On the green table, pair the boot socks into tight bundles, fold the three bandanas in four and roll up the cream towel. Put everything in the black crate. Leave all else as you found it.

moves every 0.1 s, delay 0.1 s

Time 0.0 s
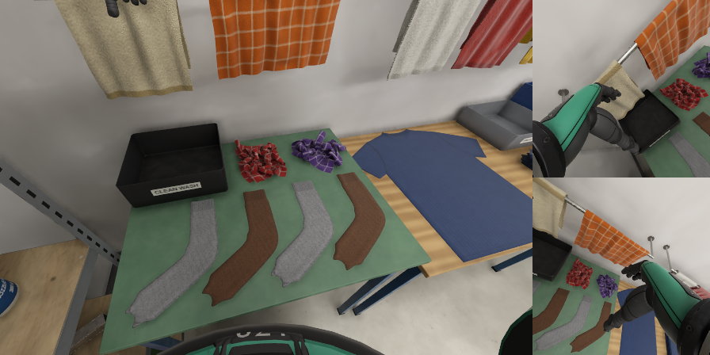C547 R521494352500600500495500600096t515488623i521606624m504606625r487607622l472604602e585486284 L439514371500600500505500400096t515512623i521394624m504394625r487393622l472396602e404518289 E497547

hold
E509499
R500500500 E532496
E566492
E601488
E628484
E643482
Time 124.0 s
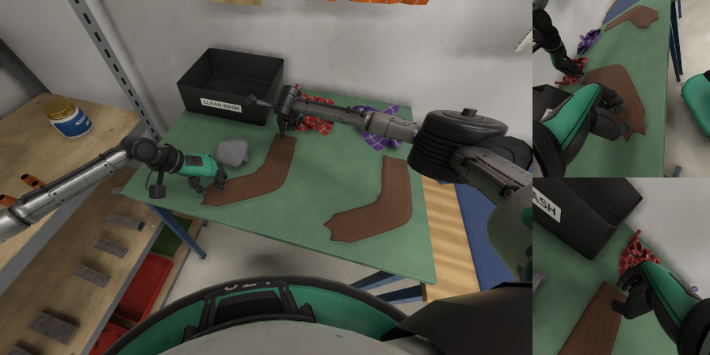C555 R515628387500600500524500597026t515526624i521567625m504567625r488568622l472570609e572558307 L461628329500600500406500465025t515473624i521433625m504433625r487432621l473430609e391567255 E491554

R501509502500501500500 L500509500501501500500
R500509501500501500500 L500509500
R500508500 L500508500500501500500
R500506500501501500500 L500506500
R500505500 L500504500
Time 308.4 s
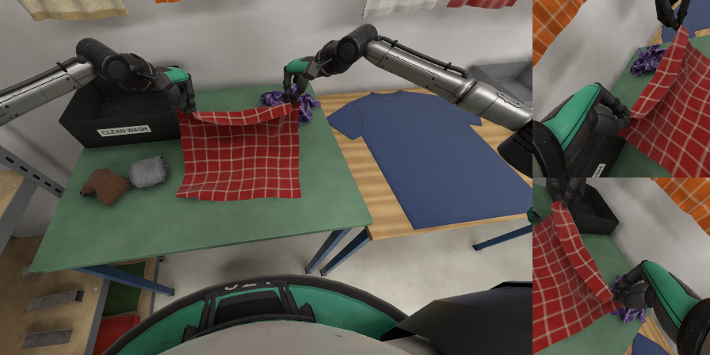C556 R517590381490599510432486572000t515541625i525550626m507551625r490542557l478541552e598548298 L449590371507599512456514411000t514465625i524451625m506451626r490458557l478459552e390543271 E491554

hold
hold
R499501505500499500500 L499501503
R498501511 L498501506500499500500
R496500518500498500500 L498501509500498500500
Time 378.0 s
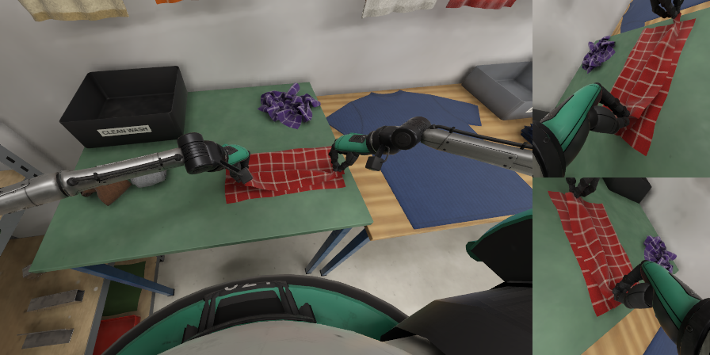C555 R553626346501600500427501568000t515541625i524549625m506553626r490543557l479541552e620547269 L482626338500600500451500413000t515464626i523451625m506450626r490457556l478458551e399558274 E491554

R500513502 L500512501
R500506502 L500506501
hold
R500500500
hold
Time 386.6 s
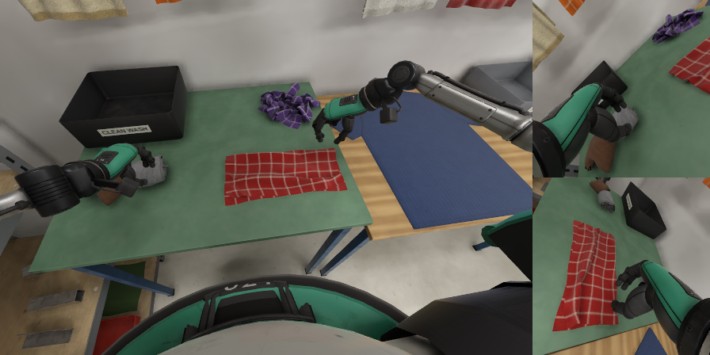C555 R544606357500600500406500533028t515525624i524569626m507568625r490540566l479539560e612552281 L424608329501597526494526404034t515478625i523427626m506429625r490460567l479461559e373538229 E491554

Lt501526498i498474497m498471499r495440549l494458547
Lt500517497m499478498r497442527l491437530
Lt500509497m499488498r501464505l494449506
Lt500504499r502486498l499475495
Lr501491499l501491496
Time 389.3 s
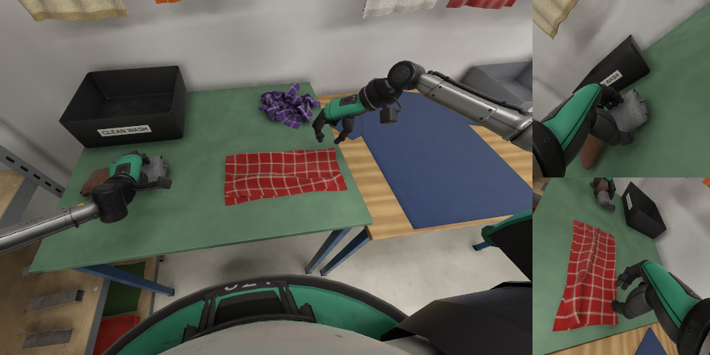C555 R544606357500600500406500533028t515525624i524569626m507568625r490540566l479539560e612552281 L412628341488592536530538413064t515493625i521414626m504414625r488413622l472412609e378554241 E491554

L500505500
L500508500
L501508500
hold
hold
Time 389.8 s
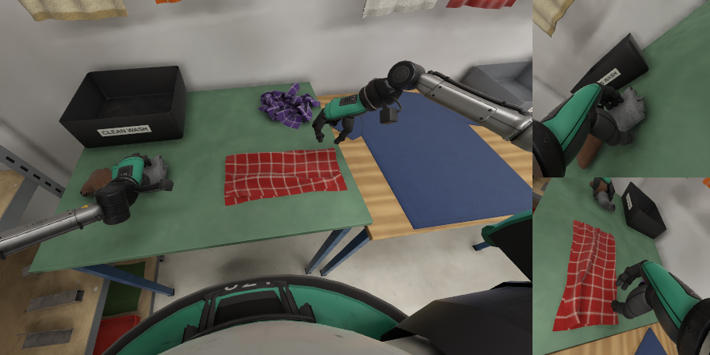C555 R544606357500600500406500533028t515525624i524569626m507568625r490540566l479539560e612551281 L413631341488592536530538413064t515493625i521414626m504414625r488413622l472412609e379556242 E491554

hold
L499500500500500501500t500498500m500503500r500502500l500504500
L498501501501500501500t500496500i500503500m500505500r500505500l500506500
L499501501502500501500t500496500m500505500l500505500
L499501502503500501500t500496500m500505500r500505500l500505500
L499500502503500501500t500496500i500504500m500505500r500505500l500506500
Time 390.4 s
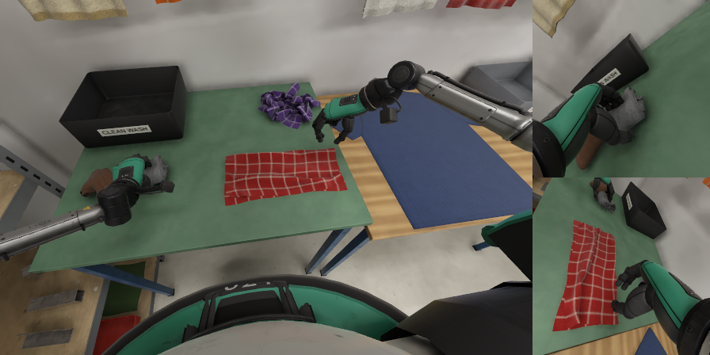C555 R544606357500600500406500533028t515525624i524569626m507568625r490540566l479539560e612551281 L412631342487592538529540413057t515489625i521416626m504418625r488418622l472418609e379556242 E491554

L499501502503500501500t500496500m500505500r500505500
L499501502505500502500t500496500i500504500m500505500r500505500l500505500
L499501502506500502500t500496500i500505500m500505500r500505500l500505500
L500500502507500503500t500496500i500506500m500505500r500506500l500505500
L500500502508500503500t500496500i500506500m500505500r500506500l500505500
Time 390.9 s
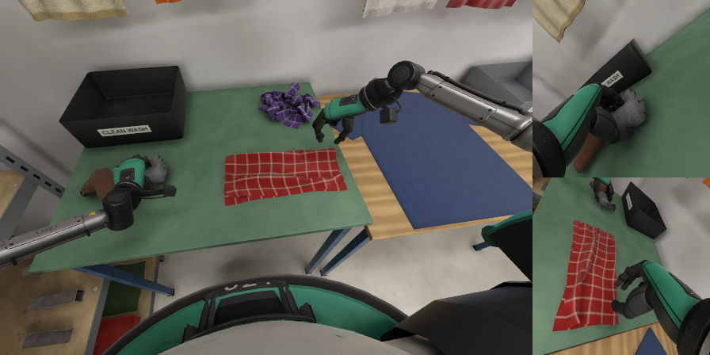C555 R544606357500600500406500533028t515525624i524569626m507568625r490540566l479539560e612551281 L412631343484588545528548417045t515484625i521422626m504425625r488425622l472426609e380558242 E491554

L500501501510500503500t500495500i500507500m500505500r500506500l500505500
L499501501510500503500t500495500i500507500m500505500r500506500l500505500
L500502501509500503500t500495500i500507500m500505500r500506500l500505500
L499502502508500503500t500495500i500507500m500505500r500506500l500505500
L500502502t500494500i500508500m500505500r500506500l500505500
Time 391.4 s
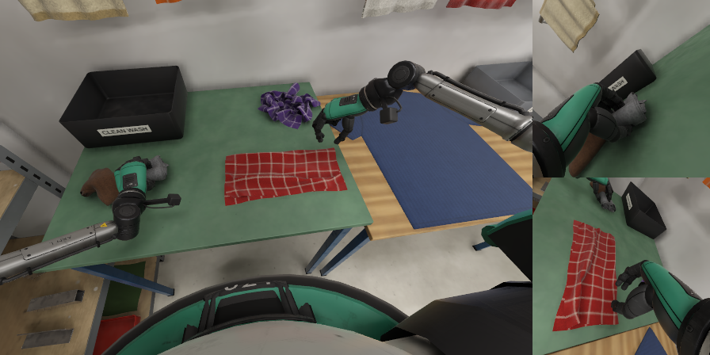C555 R544606357500600500406500533028t515525624i524569626m507568625r490540566l479539560e612552281 L411632344480579558525562425030t515478625i521432626m504433626r488435622l472434609e382562242 E491554

L499502501t499494500i500508500m500506500r500506500l500505500
Lt499494500i500508499m500506500r500506499l500505500
Lt500493500i500509499m500506500r500506499l501505500
L500500500t500492499i500509499m500506499r500506500l501505500
Lt500491499i500508499m500506499r500505500l500505500
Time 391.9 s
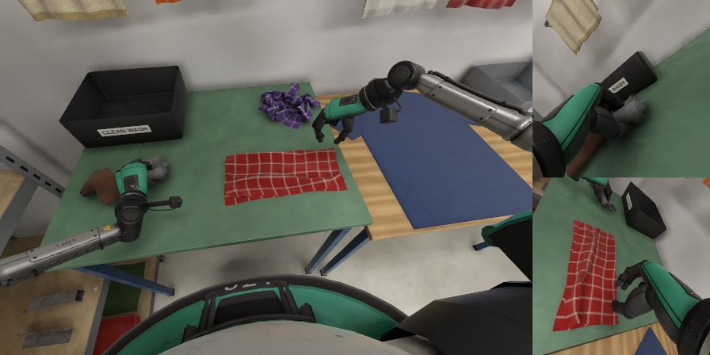C555 R544606357500600500406500533028t515525624i524569626m507568625r490540566l479539560e612552281 L411632345479577560524564427017t515472625i521441627m504441626r487443622l472442609e383564242 E491554

Lt500496499i500506499m500506499r500506500l500505500
Li500504498m500506499r500507499l500505500
Lm500507499r500507499l500505500
Lm500507499
Lm500507499
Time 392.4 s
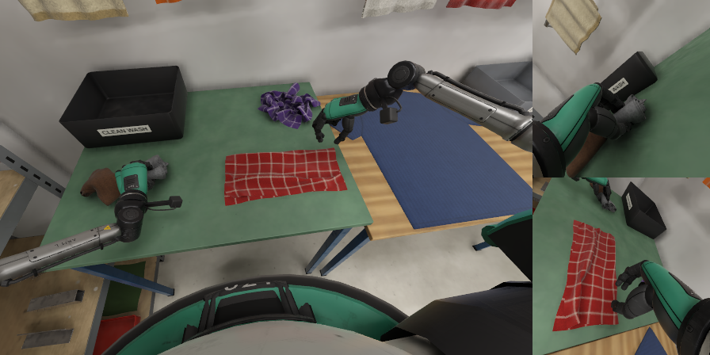C555 R544606357500600500406500533028t515525624i524569626m507568625r490540566l479539560e612552281 L411632345479577560524564427015t516474626i521442626m504445627r487450622l472450609e383564242 E491554

Lt500490498i499505499m500503498r501502499l501500500
Lt500484496i499508498m500504497r501502499
L500498500t501478494i499511496m501506496
L500494501t501479494
L500488502
L500483503m500507497
L499478504
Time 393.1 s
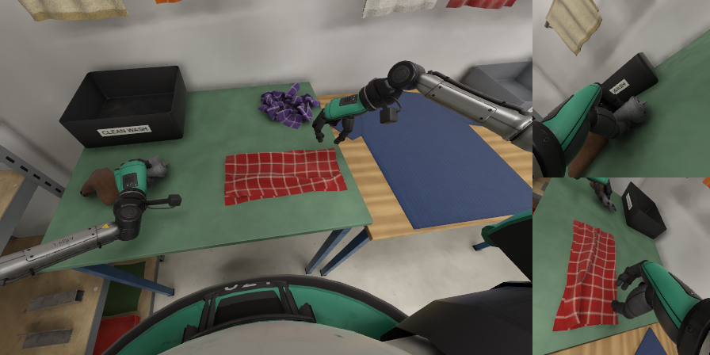C555 R544606357500600500406500533028t515525624i524569626m507568625r490540566l479539560e612551281 L411630345479577560524564427011t516471625i521443626m504445626r487450623l473450609e382563242 E491554

L499475504e493486499
L499474505500501500500
L498474506500502499500
L499476506499502499500
L499478506499502499500
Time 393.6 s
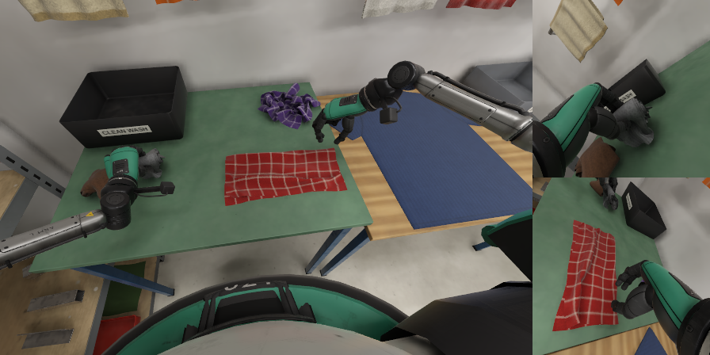C555 R544606357500600500406500533028t515525624i524569626m507568625r490540566l479539560e612552281 L411618347480577560524564427011t516470625i521443626m504446627r487450623l473450609e379557241 E491554

L499482505499502499500
L499487503
L500491502499501500500
hold
hold
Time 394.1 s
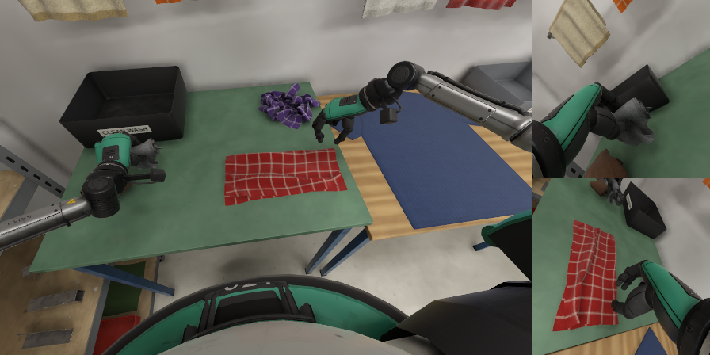C555 R544606357500600500406500533028t515525624i524569626m507568625r490540566l479539560e612552281 L411610350482579559522562425011t516470625i521443626m504446627r487450622l473450609e377553240 E491554

hold
hold
hold
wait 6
L499492502
L499484505498499499500
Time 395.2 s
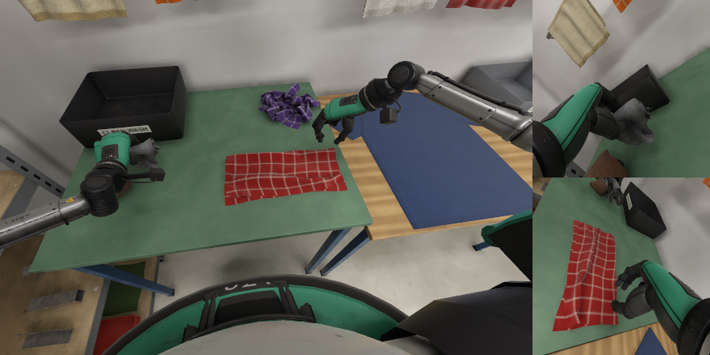C555 R544606357500600500406500533028t515525624i524569626m507568625r490540566l479539560e612552281 L410610350482579559522562424011t516471625i521443626m504446627r487450622l473450609e377552240 E491554

L497474509497499499500
L496469513496498498500
L493466519496498498500
L491468525495497498500
L488473531495497498500e503492521
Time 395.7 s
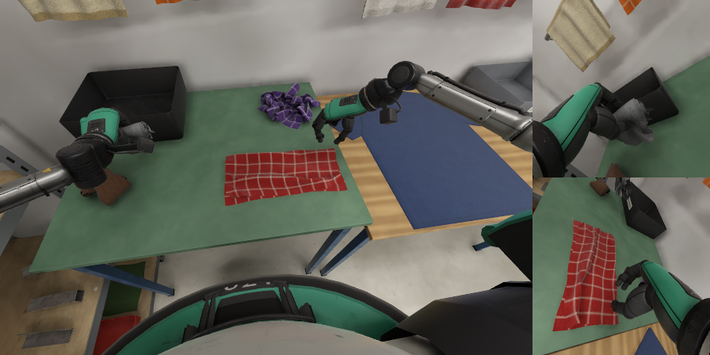C555 R544606357500600500406500533028t515525624i524569626m507568625r490540566l479539560e612552282 L408596356483582554526557422011t516471625i521444626m504446627r487450622l473450609e376548241 E491554

L487479534495497498500
L484484537495497499500
L483487537496497499500
L483491534497497499500
L485495529498497499500
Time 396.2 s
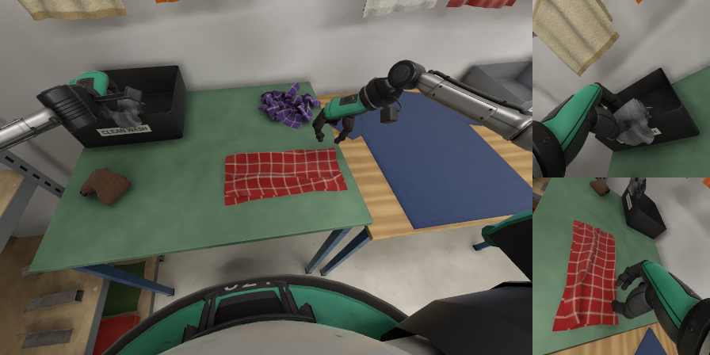C556 R544605357500600500406500533028t515525624i524569626m507568625r490540566l479539560e612551281 L400587374483587546531549419011t516471625i521444626m504446627r487450622l473450609e380546253 E491554

L489497522
L492498516500498500500
L495499508500499500500
hold
hold
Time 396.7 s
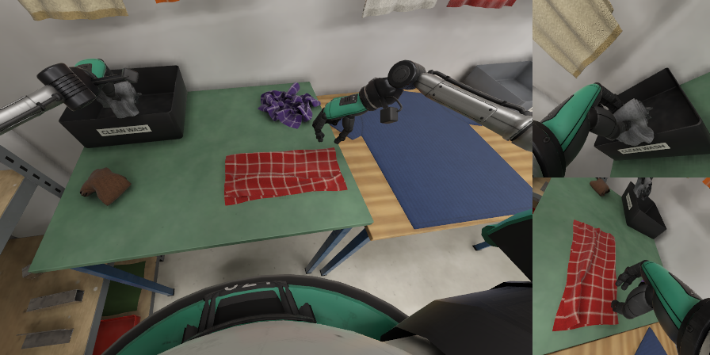C556 R544605357500600500406500533028t515525624i524569626m507568625r490540566l479539560e612551281 L396586383482588543534547418011t516471625i521444626m504446627r487450622l473450609e384547261 E491554

hold
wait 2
R500499500
Re501501501 Le499501501
Re502504501 L500499500e498504501
Re503508501 Le497508500
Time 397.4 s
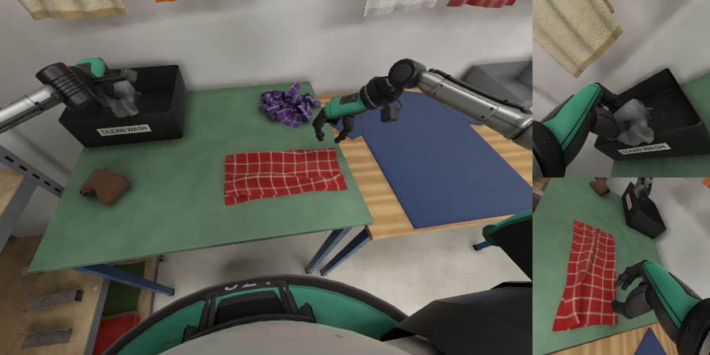C556 R544604357500600500406500533028t515525624i524569626m507568625r490540566l479539560e612550281 L396585383482588544534547419011t516471625i521444626m504446627r487450622l473450609e384546261 E491554

R500498500e503510501 Le497510500
Re503512501 L500498499e496512500
R500498500e503514502 Le496513501
Re503515502 Le496515501
Re503516503 Le496515502
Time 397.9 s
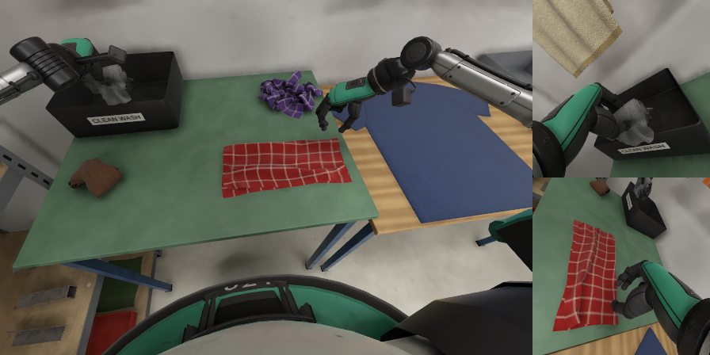C557 R544595355500600500406500533028t515525624i524569626m507568625r490540566l479539560e614546280 L396576380482588544534547419011t516471625i521444626m504446627r487450622l473450609e382542259 E491554

R500498500e502516503 Le496516502
Re502517503 Le497517502
Re502516503 Le497515502
Re502515504 Le497515503
Re502516504 L500500500e497515503
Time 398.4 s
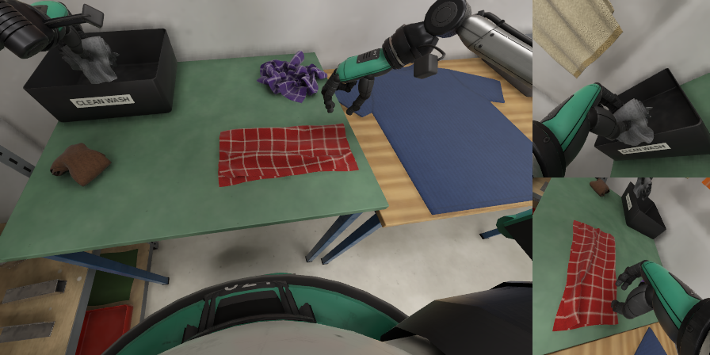C559 R545583352500600500406500533028t515525624i524569626m507568625r490540566l479539560e616543278 L397564377482588544534547419011t516471625i521444626m504446627r487450622l473450609e381538256 E491554

R500500500e501515504 Le497515503
Re501512504 L500499500e498512503
Re500510503 Le498509502
R500500499 L500500499
Re500505502 Le500504501
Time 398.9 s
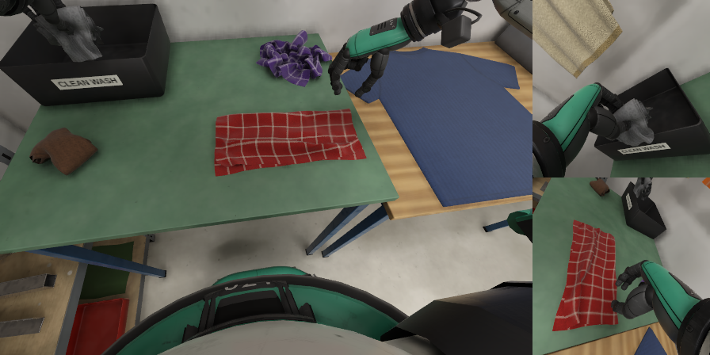C560 R546573349500600500406500533028t515525624i524569626m507568625r490540566l479539560e617540276 L397554374482588544534547419011t516471625i521444626m504446627r487450622l473450609e380535255 E491554

hold
hold
hold
R500501500
hold
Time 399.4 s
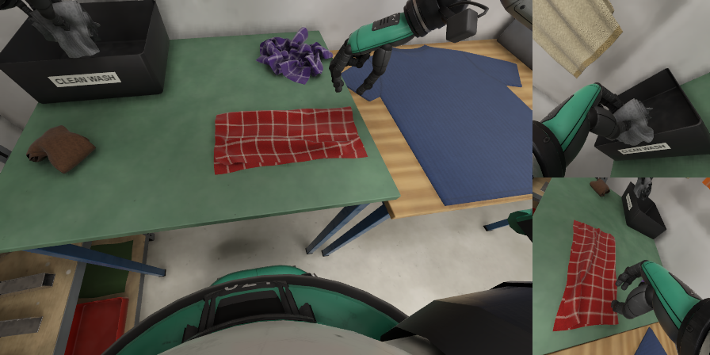C561 R546572348500600500406500533028t515525624i524569626m507568625r490540566l479539560e617540276 L397553374482588544534547419011t516471625i521444626m504446627r487450622l473450609e380535254 E491554

hold
hold
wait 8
B502501499
B507506496
B516513491
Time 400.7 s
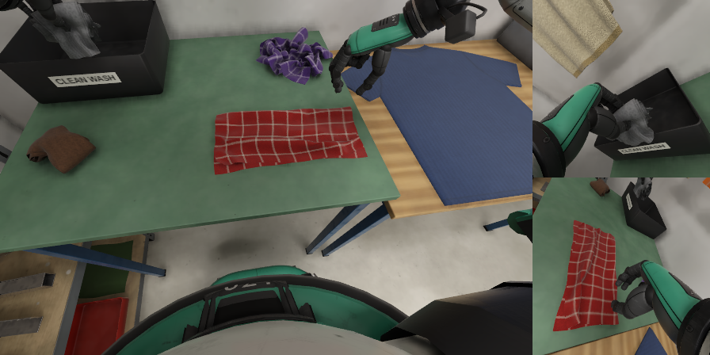C561 R546573348500600500406500533028t515525624i524569626m507568625r490540566l479539560e617540276 L397554374482588544534547419011t516471625i521444626m504446627r487450622l473450609e380535255 E491554

B525520485
B532525482
B535528480
B536529479
B534527479
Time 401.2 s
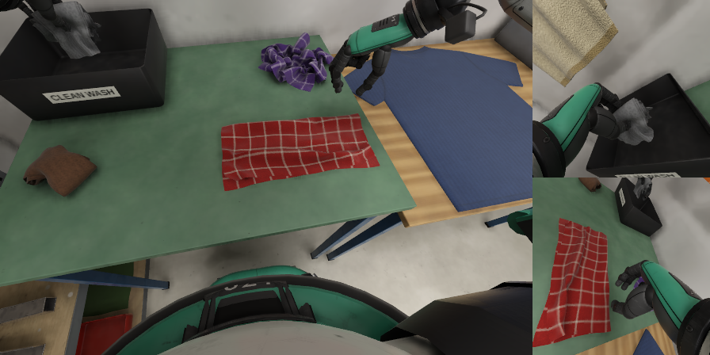C561 R546573348500600500406500533028t515525624i524569626m507568625r490540566l479539560e617540276 L397554374482588544534547419011t516471625i521444626m504446627r487450622l473450609e380535254 E491554

B530524482
B523518486
B515512492
hold
hold
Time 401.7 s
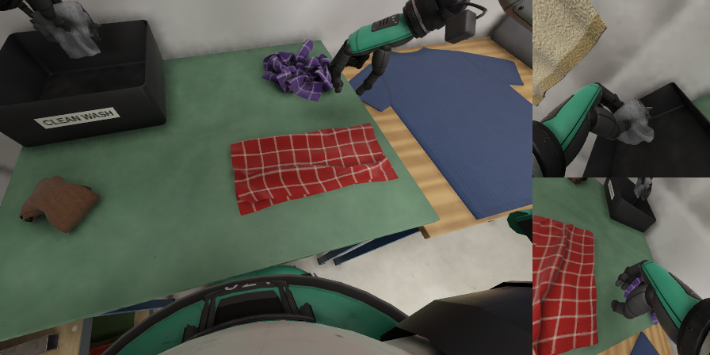C561 R546573348500600500406500533028t515525624i524569626m507568625r490540566l479539560e618540275 L398554374482588543534547418011t516471625i521444626m504446626r487450622l473450609e381535254 E491554

hold
hold
hold
hold
E507496
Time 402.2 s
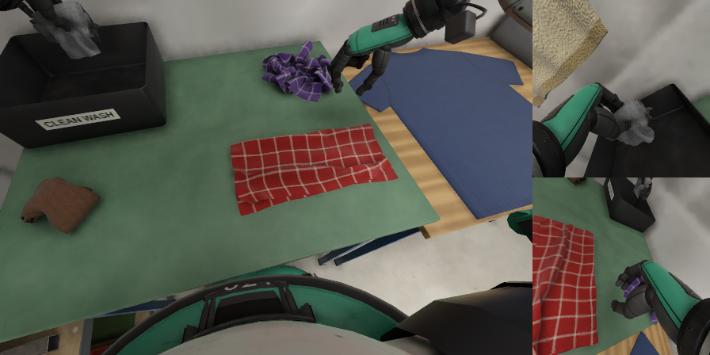C561 R546573348500600500406500533028t515525624i524569626m507568625r490540566l479539560e617540276 L397554374482588544534547419011t516471625i521444626m504446626r487450622l473450609e380535255 E491554

L501498499 E529485
E563468
E595452
E615441
E615441
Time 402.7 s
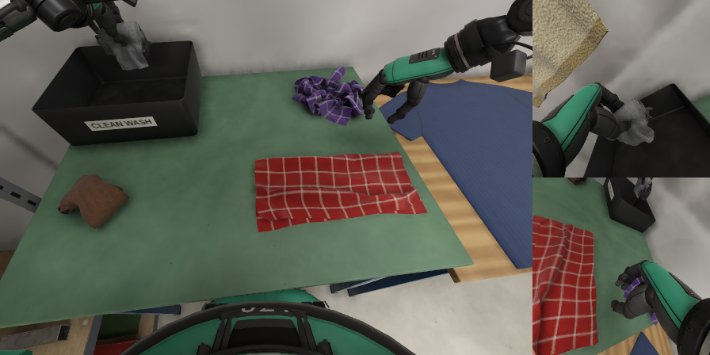C555 R567574336500600500414500550028t515525624i524569626m507568625r490540566l479539560e623542252 L426555389491588546518547414011t516471625i521444626m504446626r487450622l473450609e386537275 E502549

E595452
E561470
hold
hold
hold
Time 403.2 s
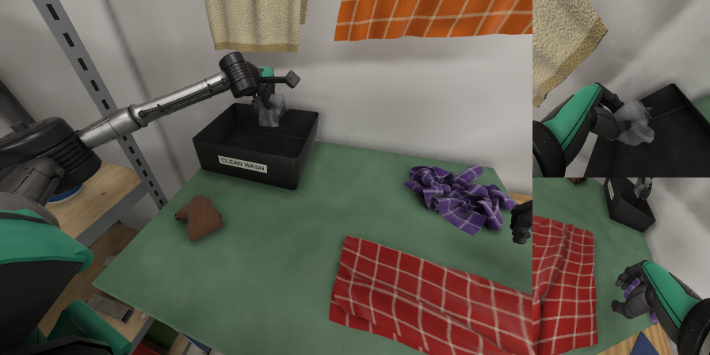C541 R605579294500600500444500583028t515525624i524569626m507568625r490540566l479539560e620547193 L501560402512588546479547414011t516471625i521444626m504446626r487450622l473450609e416542316 E528536

hold
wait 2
L497500504
L494502509499500500500
L491504514498500500500
L490505518498500501500
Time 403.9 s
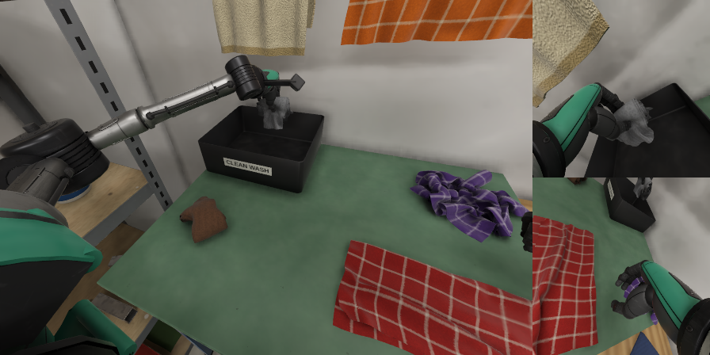C541 R606579292500600500445500583028t515525624i524569626m507568625r490540566l479539560e620547192 L502560404512588545478547414011t516471625i521444626m504446626r487450622l473450609e417542317 E529536

L488506521498499501500
L487507522498499501500
L487509522497500500500
L486510522497500500500
L486511522498500501500
